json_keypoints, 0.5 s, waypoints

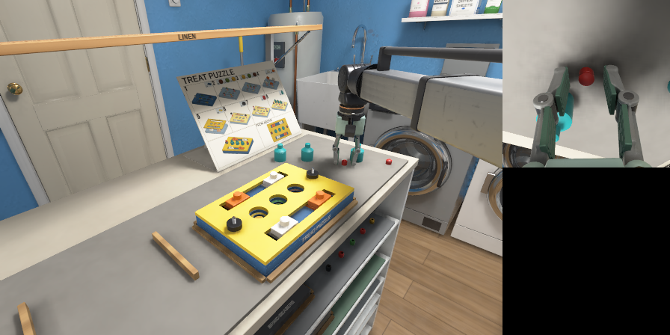R 682 -550 28, 0 0 -100, 87 49 0, 36. Camera 355 143 387, 64 -61 -46, -71 -71 -4
{"arm": {"points": [681.6, -549.7, 148.2, 657.8, -563.5, 28.1, 706.2, -535.9, 28.2]}}

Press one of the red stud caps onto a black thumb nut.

{"arm": {"points": [681.4, -549.8, 147.3, 673.2, -554.8, 27.3, 690.6, -544.9, 27.3]}}
